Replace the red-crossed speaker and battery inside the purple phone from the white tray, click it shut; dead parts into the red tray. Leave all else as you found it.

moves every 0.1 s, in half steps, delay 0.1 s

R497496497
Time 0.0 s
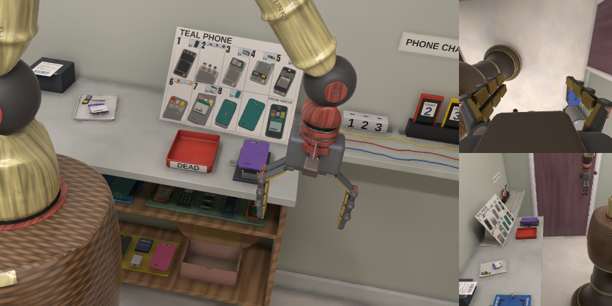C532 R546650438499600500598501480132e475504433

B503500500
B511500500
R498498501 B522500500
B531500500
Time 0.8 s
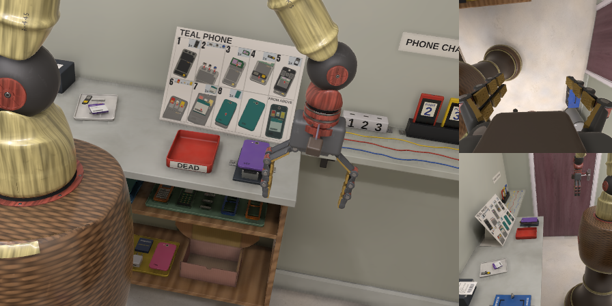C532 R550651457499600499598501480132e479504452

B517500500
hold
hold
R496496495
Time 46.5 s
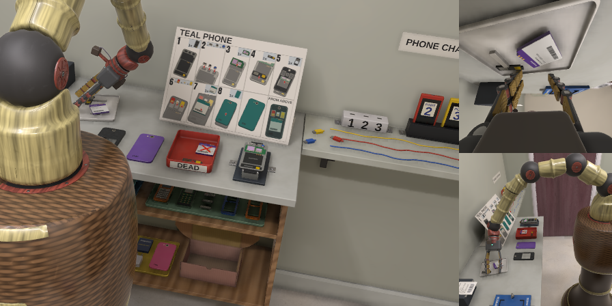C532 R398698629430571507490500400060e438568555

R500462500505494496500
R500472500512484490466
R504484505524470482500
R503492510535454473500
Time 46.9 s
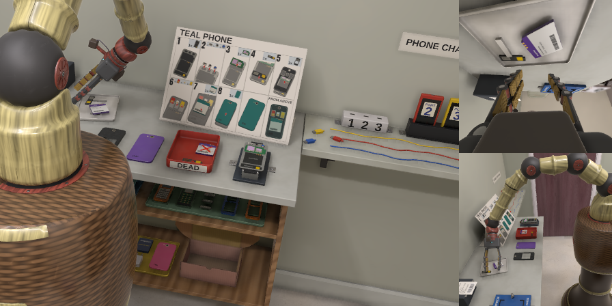C532 R398693630434575506502509400060e436563554

R505500512542440464500
R506500513543432458500
R508502512540426458500
R508502512536422459500
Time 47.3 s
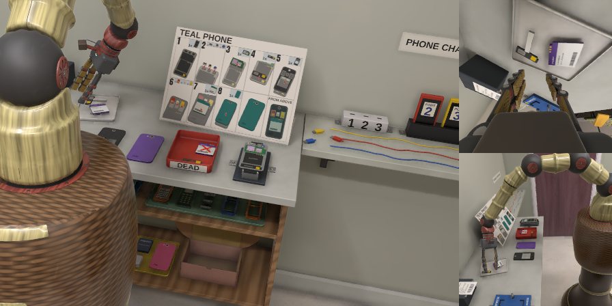C532 R399694632454589504550529419042e428559553

R507502515530420458500
R507500515526418459500
R508502512519416460500
R508502512513420463500
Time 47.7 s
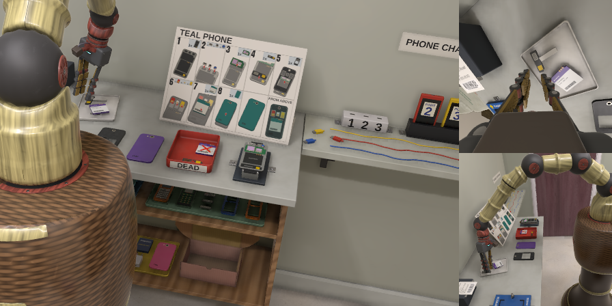C532 R401695636479598501592520467026e419559554

R508504509507428465500
R507502508505442472500
R504500502501460480500
R504498499501478489500
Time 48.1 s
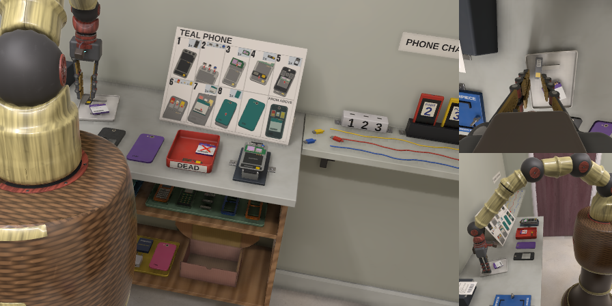C532 R402696638498600500600502508026e412562554

R503496497
hold
R500496497500500500500
hold
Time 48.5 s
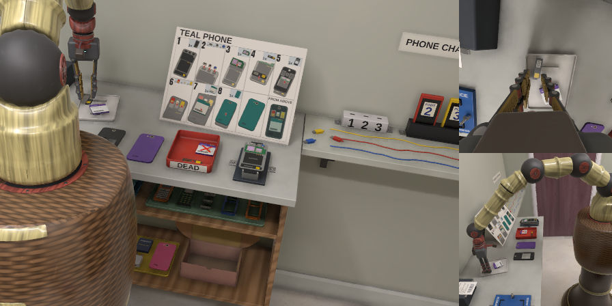C532 R402696638500600500599500512026e412562555

R503500497500502500500
R509506495501508502500
R510512494501510502500
R508514493500508500500
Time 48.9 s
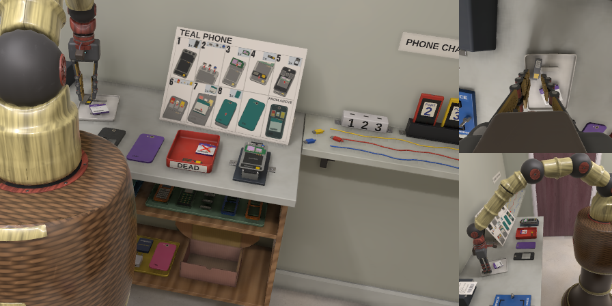C532 R403698638500600500600500508026e412563555

R503510495500504500500
R500504497
hold
hold
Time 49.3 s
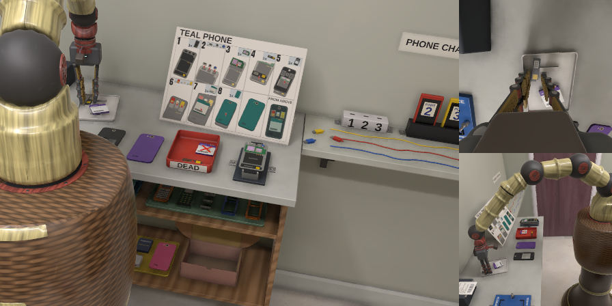C532 R403700638500600500600500507026e412564555

R502496496
hold
hold
R503496495
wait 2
R503496497
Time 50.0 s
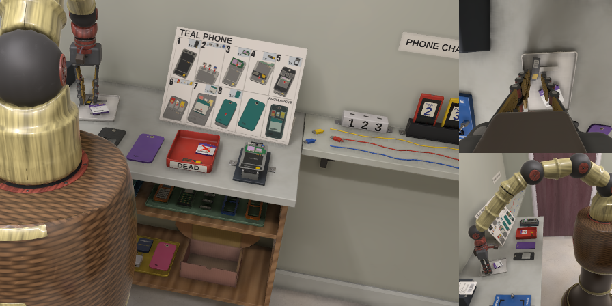C532 R403700637500600500600500507026e412564555

hold
hold
R500502497
R500506497500500500485
hold
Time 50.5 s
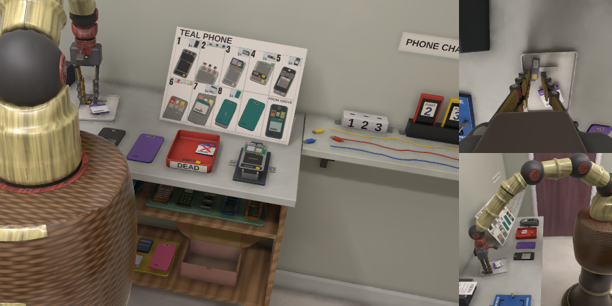C532 R403701637500600500600500507026e412565555

hold
hold
R502496496
hold
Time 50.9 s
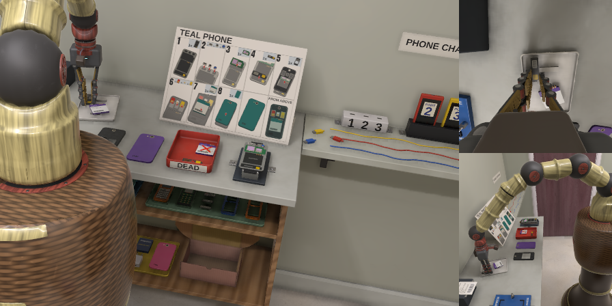C532 R403701637500600500600500507017e412565555

hold
R502496499500500500493
hold
hold
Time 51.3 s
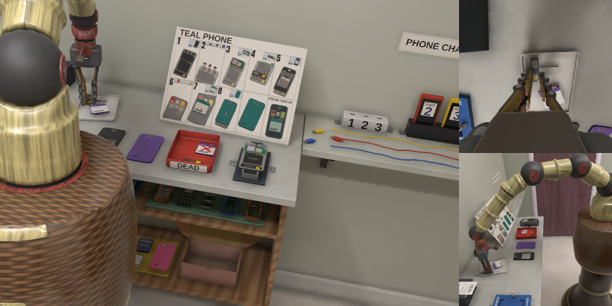C532 R403701637500600500600500507017e412565555

R502496496
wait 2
R503482497
R506464495
R520436486501494502500
R539424472500488500500
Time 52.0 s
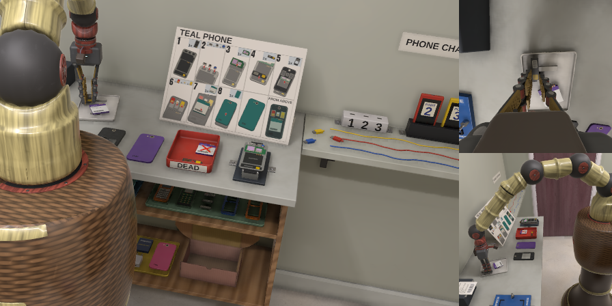C532 R404697637500600500600500507017e413559553

R566430457500482500500
R587456441499478498500
R597480435497474500500
R600492435499472498500
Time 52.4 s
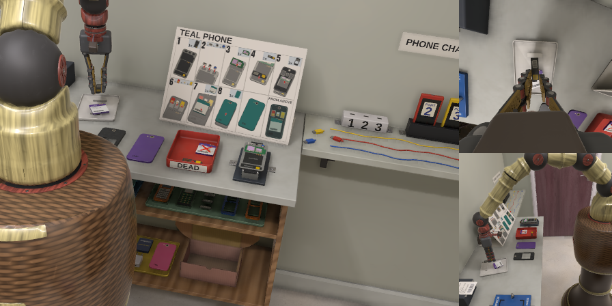C532 R418686627500600501598500520017e422545547

R600498435499472498500
R600498435499472498500
R600496435499472498500
R601496434499472498500
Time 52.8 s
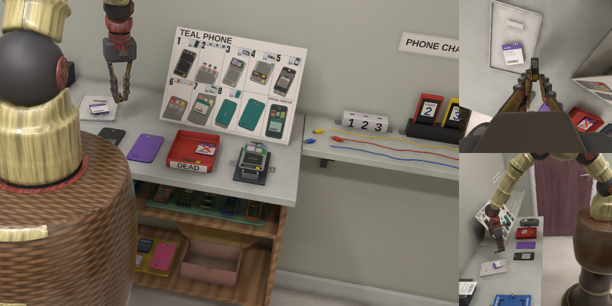C532 R438686615499600500592500540017e433539541

R600496432499472498500
R599496434499472498500
R600498435499474498500
R600498435500474497500
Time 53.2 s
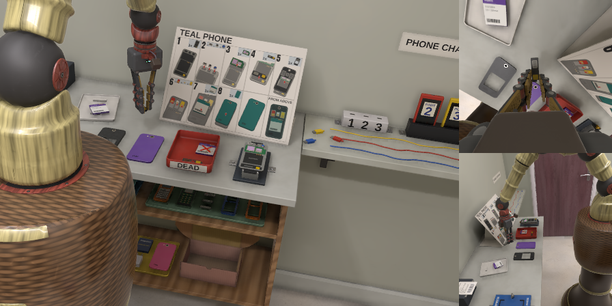C532 R458686601499600500582501557017e445534535

R600498432500472497500
R599496434499472498500
R600496435499472498500
R600496435499472498500
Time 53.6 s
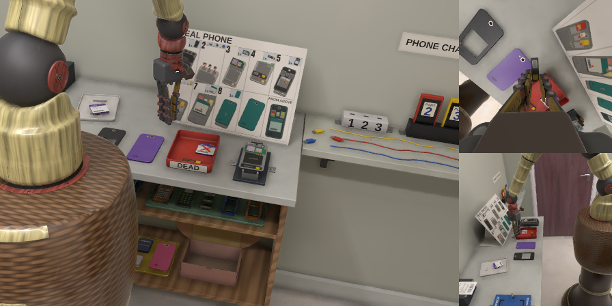C532 R478686588500600500569500572017e456532528

R599498434499472498500
R600496435499472498500
R599498434500472497500
R597498435500472497500
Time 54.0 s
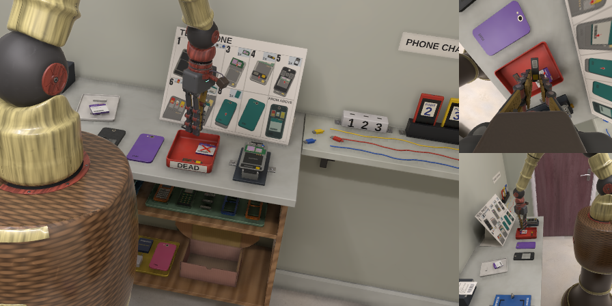C532 R498686575499600500553500584017e468531521

R597498435499472498500
R597496435499474498500
R597496435499474498500
R596498436500472497500
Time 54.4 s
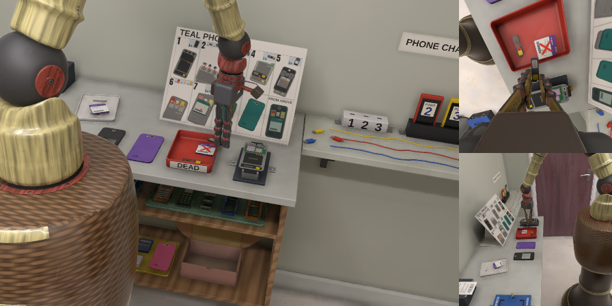C532 R518686561499600500536500593017e480532513

R591506440500474497500
R579516445499476498500
R552522463499484498500
R527524482499492498500
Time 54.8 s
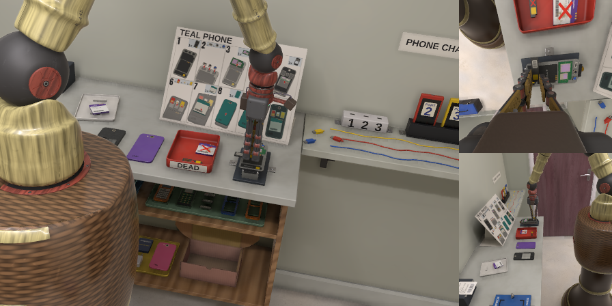C532 R537689549499600500518500598017e490536508

R506514495500498497500
R499502498
hold
hold
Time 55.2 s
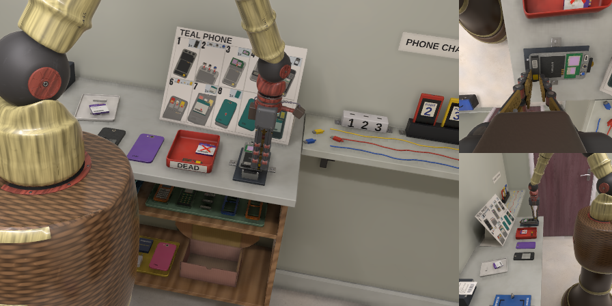C532 R538691548500600500517500599017e490537508

hold
R500498500
R497500500
R493502501
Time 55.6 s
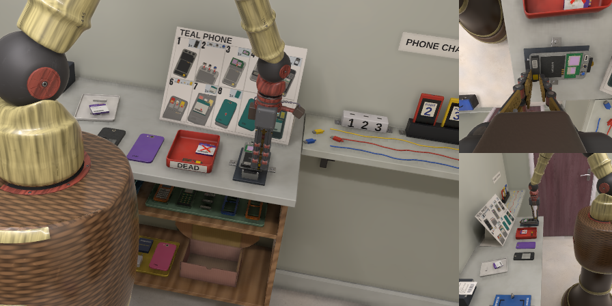C532 R538692548500600500517500599017e491537508

R493502501
R494502500
R499502498
hold
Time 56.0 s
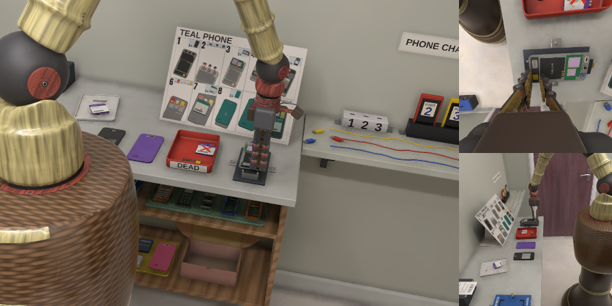C532 R538693549500600500517500599017e491538508

hold
hold
R497502497499500498510
R497502497499500498507
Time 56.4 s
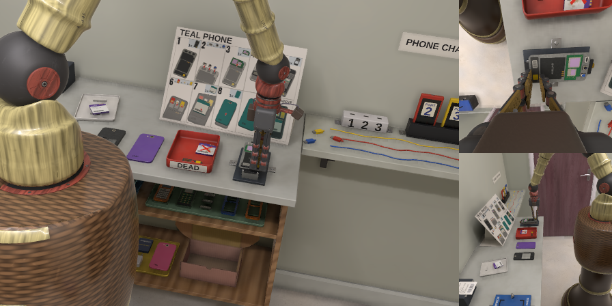C532 R538693549500600500517500599017e491538509

hold
hold
hold
hold
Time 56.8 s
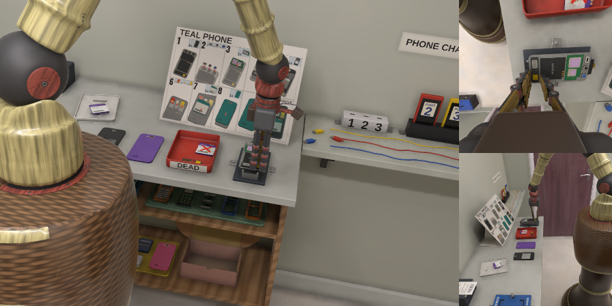C532 R538693549500600500517500599023e491538509

hold
hold
R497492497
R496486498
R487484500
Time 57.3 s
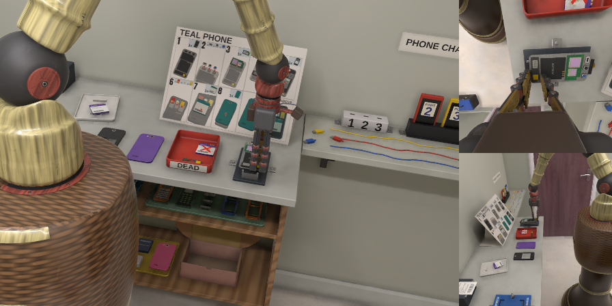C532 R538692548500600500517500599024e490538508

R476486502
R473490502
R479494503
R487496500
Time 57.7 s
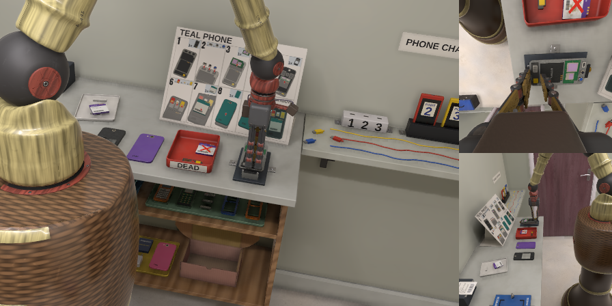C532 R534691549500600500517500599024e488536509

hold
hold
R499496498500500500476
hold
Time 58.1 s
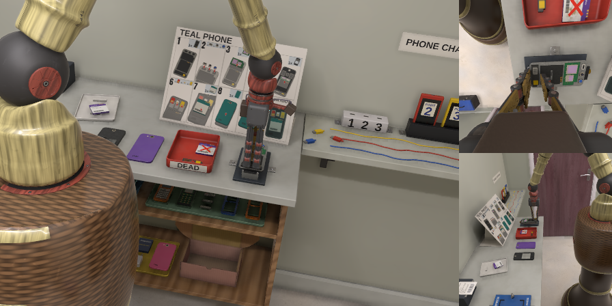C532 R533691549500600499517500599024e488535509

hold
hold
hold
hold
hold
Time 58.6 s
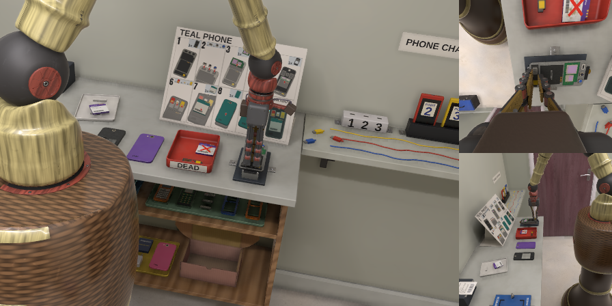C532 R533691549500600499517501599003e488535509

hold
R497500497
R497506497
R497514500
